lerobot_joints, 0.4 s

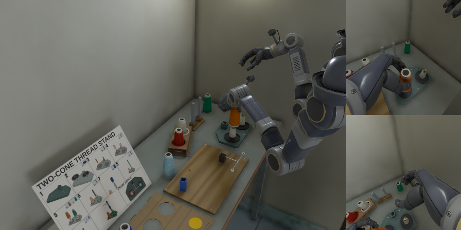R joints 30 26 15 110 29 -90 27, 501 -381 320, 49 51 -71, 72 -69 0, 53, tips 15 13 124, 24 81 125, 7 81 125, -10 40 66, -21 39 59. L joints -44 30 8 75 11 -58 30, 475 -212 173, -17 -55 -82, -96 28 1, 32, tips 16 -21 124, 24 -68 125, 6 -69 125, -10 -43 56, -22 -42 51. Torso joints 681. Base. Camera 78 919 865, 47 -71 -53, -84 -54 -2
{"right_j1.pos": 29.5, "right_j2.pos": 25.7, "right_j3.pos": 14.7, "right_j4.pos": 110.1, "right_j5.pos": 29.2, "right_j6.pos": -90.4, "right_j7.pos": 26.7, "right_grip.pos": 55, "right_thumb_x.pos": 15.2, "right_thumb_y.pos": 12.8, "right_thumb_z.pos": 124.4, "right_index_x.pos": 23.6, "right_index_y.pos": 80.6, "right_index_z.pos": 125.3, "right_middle_x.pos": 6.5, "right_middle_y.pos": 80.7, "right_middle_z.pos": 125.4, "right_ring_x.pos": -9.9, "right_ring_y.pos": 40.0, "right_ring_z.pos": 65.6, "right_little_x.pos": -21.1, "right_little_y.pos": 39.2, "right_little_z.pos": 59.4, "left_j1.pos": -44.4, "left_j2.pos": 29.9, "left_j3.pos": 7.9, "left_j4.pos": 75.0, "left_j5.pos": 11.4, "left_j6.pos": -58.2, "left_j7.pos": 30.2, "left_grip.pos": 34, "left_thumb_x.pos": 16.1, "left_thumb_y.pos": -20.7, "left_thumb_z.pos": 124.3, "left_index_x.pos": 23.8, "left_index_y.pos": -67.7, "left_index_z.pos": 125.4, "left_middle_x.pos": 5.9, "left_middle_y.pos": -68.5, "left_middle_z.pos": 125.2, "left_ring_x.pos": -10.0, "left_ring_y.pos": -42.9, "left_ring_z.pos": 55.9, "left_little_x.pos": -21.7, "left_little_y.pos": -41.8, "left_little_z.pos": 51.0, "t1.pos": 681.5, "forward.pos": 0.0, "left.pos": 0.0, "turn_left.pos": 0.0}

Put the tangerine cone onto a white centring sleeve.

{"right_j1.pos": 29.5, "right_j2.pos": 25.7, "right_j3.pos": 14.7, "right_j4.pos": 110.1, "right_j5.pos": 29.2, "right_j6.pos": -90.4, "right_j7.pos": 26.7, "right_grip.pos": 56, "right_thumb_x.pos": 15.4, "right_thumb_y.pos": 12.9, "right_thumb_z.pos": 124.4, "right_index_x.pos": 23.5, "right_index_y.pos": 80.5, "right_index_z.pos": 125.2, "right_middle_x.pos": 6.5, "right_middle_y.pos": 80.7, "right_middle_z.pos": 125.3, "right_ring_x.pos": -9.9, "right_ring_y.pos": 40.0, "right_ring_z.pos": 65.7, "right_little_x.pos": -20.7, "right_little_y.pos": 39.1, "right_little_z.pos": 59.3, "left_j1.pos": -44.2, "left_j2.pos": 27.7, "left_j3.pos": 7.8, "left_j4.pos": 68.8, "left_j5.pos": 13.2, "left_j6.pos": -49.9, "left_j7.pos": 27.8, "left_grip.pos": 19, "left_thumb_x.pos": 16.2, "left_thumb_y.pos": -38.7, "left_thumb_z.pos": 120.3, "left_index_x.pos": 22.6, "left_index_y.pos": -59.4, "left_index_z.pos": 123.3, "left_middle_x.pos": 5.7, "left_middle_y.pos": -60.0, "left_middle_z.pos": 122.3, "left_ring_x.pos": -10.3, "left_ring_y.pos": -42.4, "left_ring_z.pos": 56.2, "left_little_x.pos": -21.1, "left_little_y.pos": -41.0, "left_little_z.pos": 51.6, "t1.pos": 681.5, "forward.pos": -0.2, "left.pos": 0.1, "turn_left.pos": 0.0}
